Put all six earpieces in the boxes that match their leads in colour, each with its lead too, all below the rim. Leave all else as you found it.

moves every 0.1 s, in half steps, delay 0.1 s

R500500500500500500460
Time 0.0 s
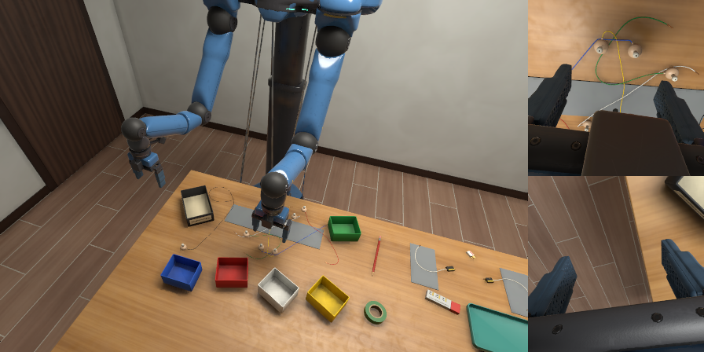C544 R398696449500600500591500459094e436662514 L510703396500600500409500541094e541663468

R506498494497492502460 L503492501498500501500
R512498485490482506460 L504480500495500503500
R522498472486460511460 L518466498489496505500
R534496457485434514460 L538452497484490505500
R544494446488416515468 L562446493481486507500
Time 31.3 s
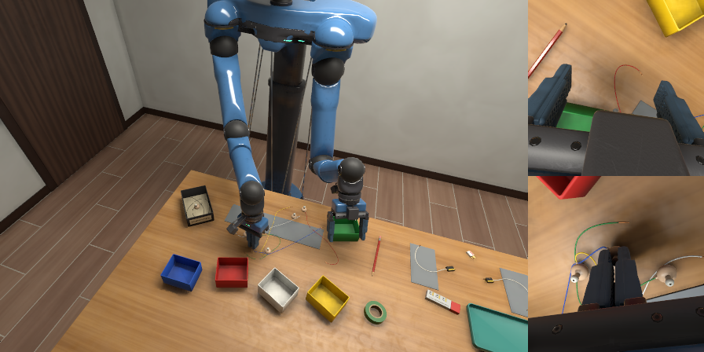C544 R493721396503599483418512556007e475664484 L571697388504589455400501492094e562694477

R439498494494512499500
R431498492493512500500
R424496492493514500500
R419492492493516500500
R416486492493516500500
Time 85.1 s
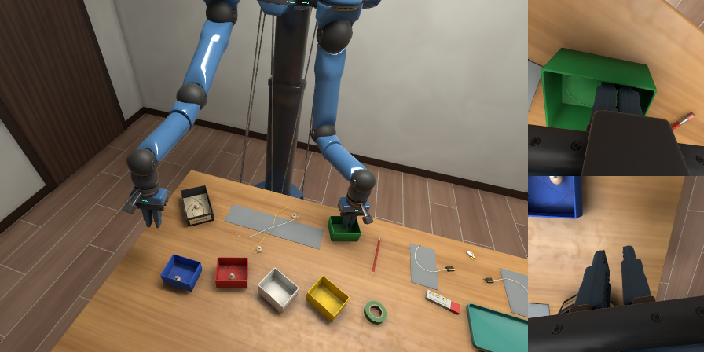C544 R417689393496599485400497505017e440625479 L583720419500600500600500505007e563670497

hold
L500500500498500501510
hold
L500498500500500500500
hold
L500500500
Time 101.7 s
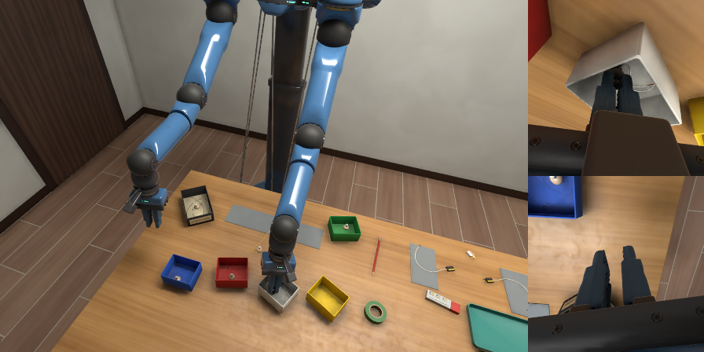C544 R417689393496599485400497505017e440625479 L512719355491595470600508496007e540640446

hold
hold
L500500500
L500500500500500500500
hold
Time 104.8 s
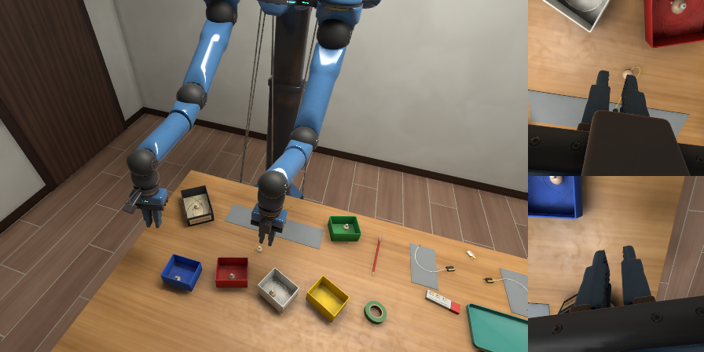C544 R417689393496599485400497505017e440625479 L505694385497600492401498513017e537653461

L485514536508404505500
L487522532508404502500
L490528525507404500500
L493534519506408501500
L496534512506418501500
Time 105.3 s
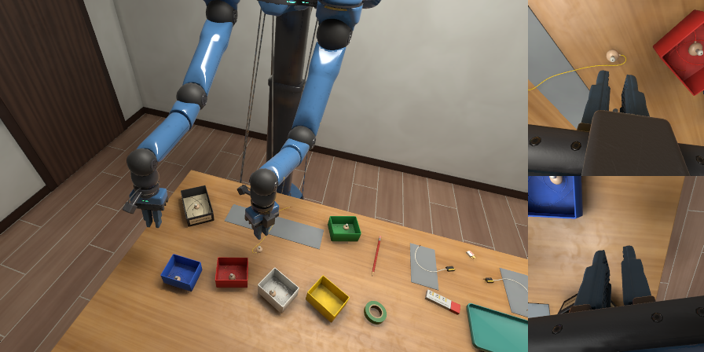C544 R417689393496599485400497505017e440625479 L501700393500600498430498429017e537655465

L499528506504440500500
L498520501502462499500
L498510501500482500500
hold
hold
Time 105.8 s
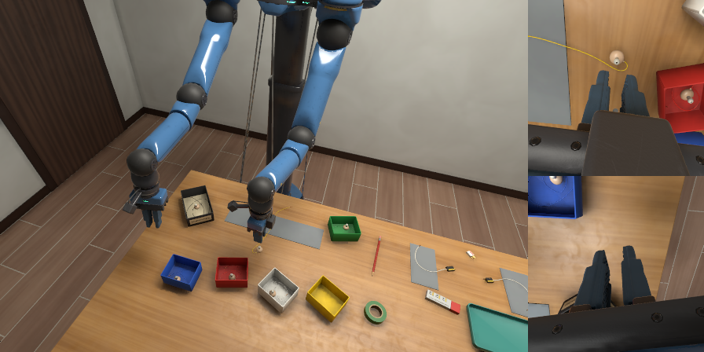C544 R417689393496599485400497505017e440625479 L501706394500600500464500407017e536655465

L502506499500500500511
L502518499
L500532500
L498542501
L499546503
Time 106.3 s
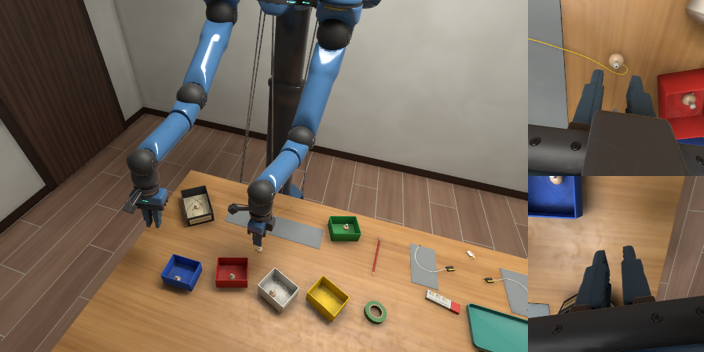C544 R417689393496599485400497505017e440625479 L501711394500600500464500407028e536655465

L501546502
L500536500
L500520500
L500508500
hold
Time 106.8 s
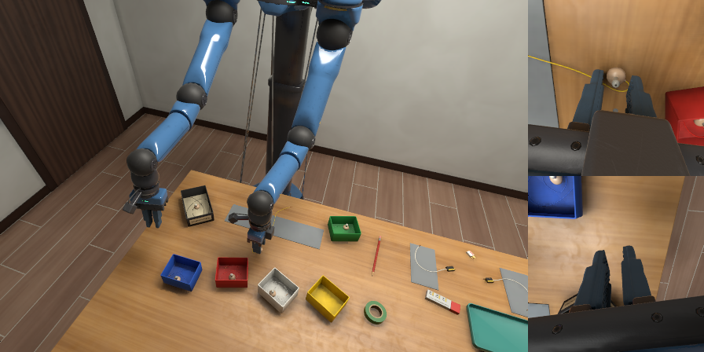C544 R417689393496599485400497505017e440625479 L501721394500600500464500407028e536655465

hold
hold
hold
L501500502500500500478
hold
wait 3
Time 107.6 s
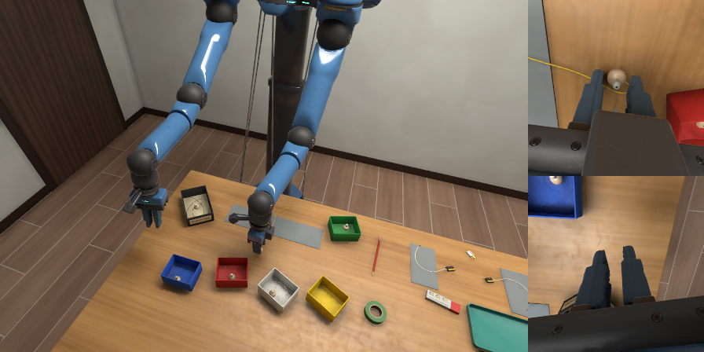C544 R417689393496599485400497505017e440625479 L501721394500600500464500407016e536655465

hold
hold
hold
L500494500497500502497
L500484500493498504500
L502472499490494506500
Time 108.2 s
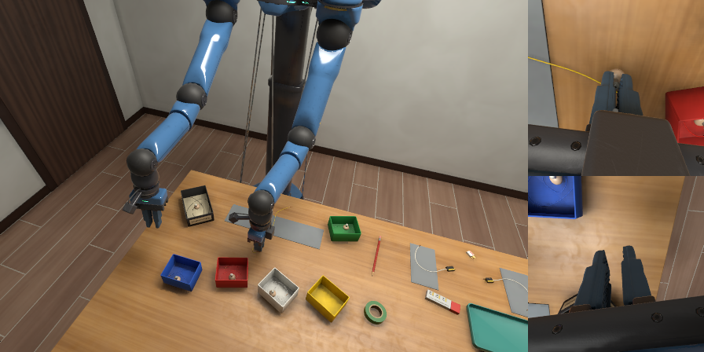C544 R417689393496599485400497505017e440625479 L501719394499600498465497406007e537656467

L504460495488490508500
L515448486487484506500
L528438470490476506500
L540428458490472506500
L548420453490468506500
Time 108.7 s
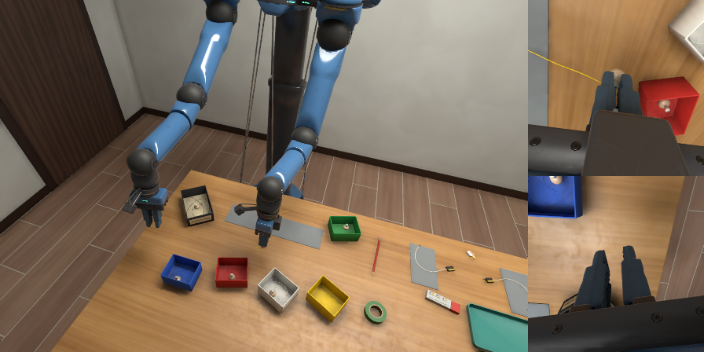C544 R417689393496599485400497505017e440625479 L507704388494599486483485403007e541658469

L554416451491466508500
L560412449491464508500
L565408449488464508500
L568404447487464509500
L571406445487464509500
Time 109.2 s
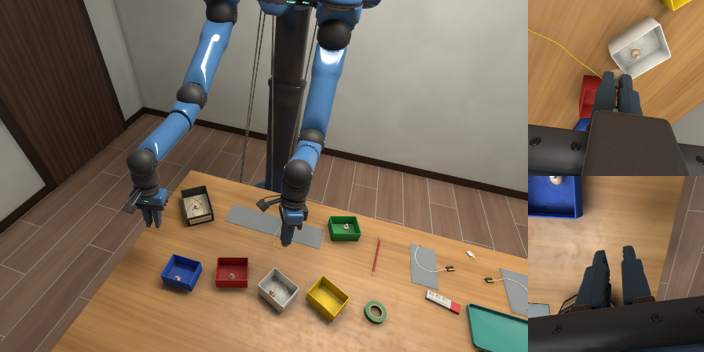C544 R417689393496599485400497505017e440625479 L524679374493596473518474405007e546654461

L574406445488466508500
L574408448488468508500
L570412450488470508500
L566418455487476506500
L560424459488480503500
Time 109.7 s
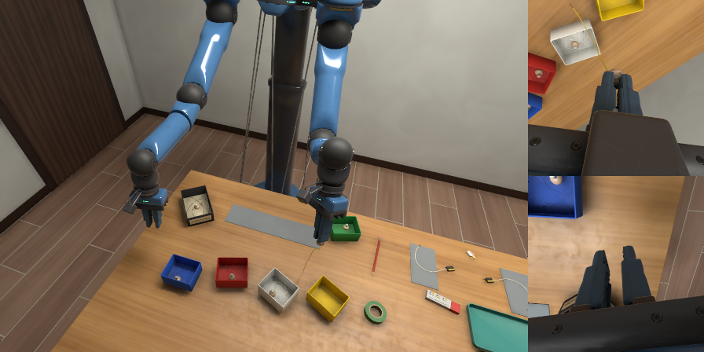C544 R417689393496599485400497505017e440625479 L544654359495591460547466418007e553646449

L553432464487484501500
L544440469485488503500
L534452478484492501500
L522468486484496501500
L511480491488498500500
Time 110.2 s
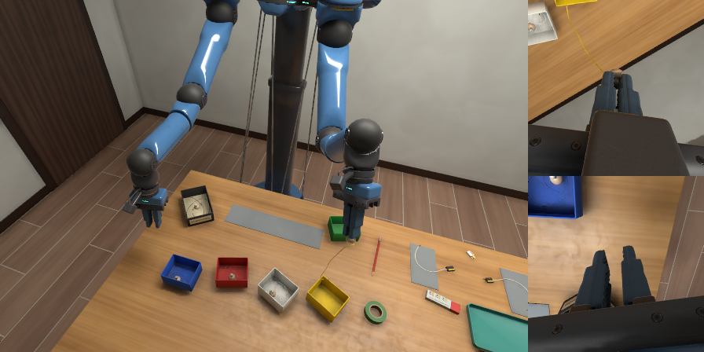C544 R417689393496599485400497505017e440625479 L555639352498585447555457429007e557641444

hold
hold
hold
hold
hold
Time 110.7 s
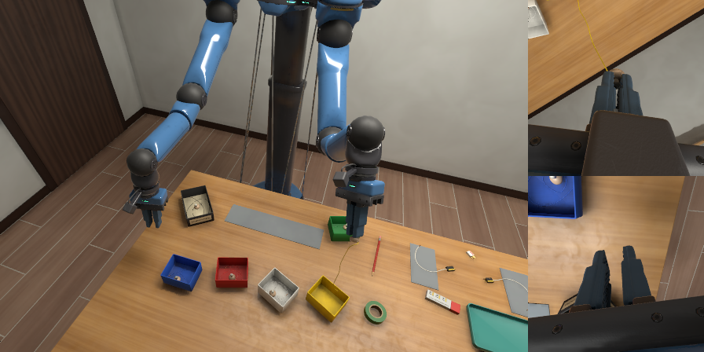C544 R417689393496599485400497505017e440625479 L555639351499584446556455430007e558641444

L501498502
hold
hold
hold
hold
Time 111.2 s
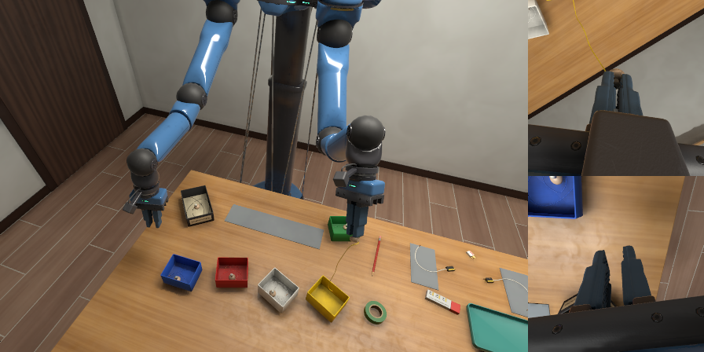C544 R417689393496599485400497505017e440625479 L555638351499584446556455430007e558641444

hold
hold
hold
hold
hold
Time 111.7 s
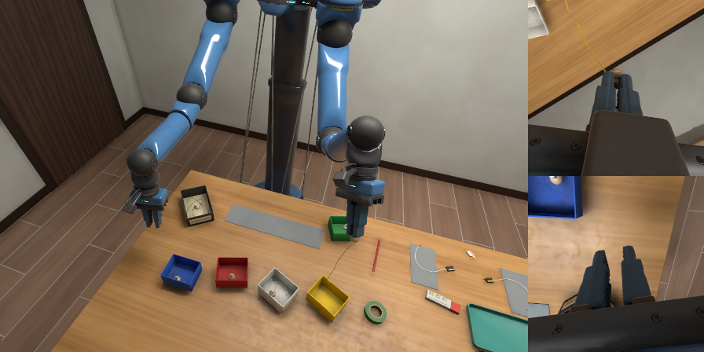C544 R417689393496599485400497505017e440625479 L555638351499584446556455430007e558641444

hold
hold
hold
hold
hold
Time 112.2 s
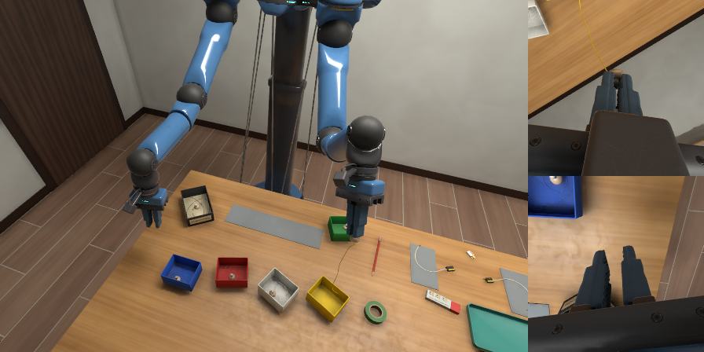C544 R417689393496599485400497505017e440625479 L555638351499584446556455430007e558641444

hold
hold
hold
hold
hold
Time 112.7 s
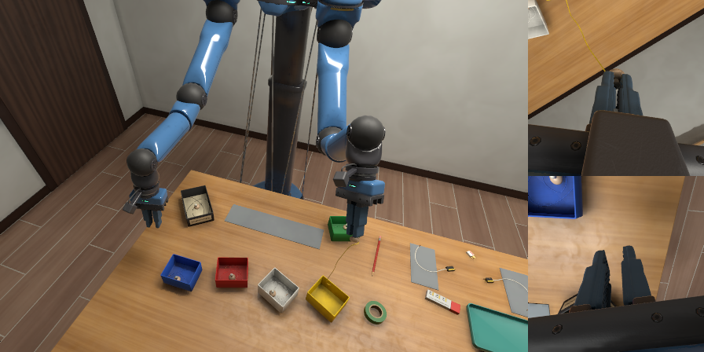C544 R417689393496599485400497505017e440625479 L555638351499584446556456430007e558641444

hold
hold
hold
hold
hold
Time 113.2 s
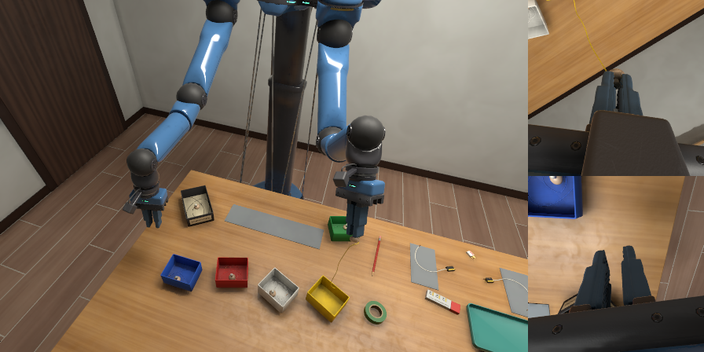C544 R417689393496599485400497505017e440625479 L555638351499584446556455430007e558641444

hold
hold
hold
hold
hold
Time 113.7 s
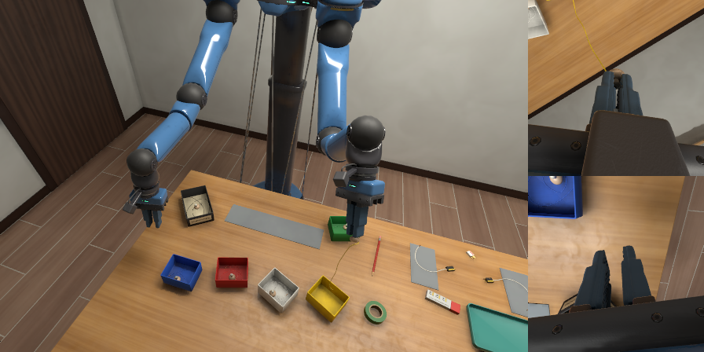C544 R417689393496599485400497505017e440625479 L555638351499584446556455430007e558641444

hold
hold
hold
hold
hold
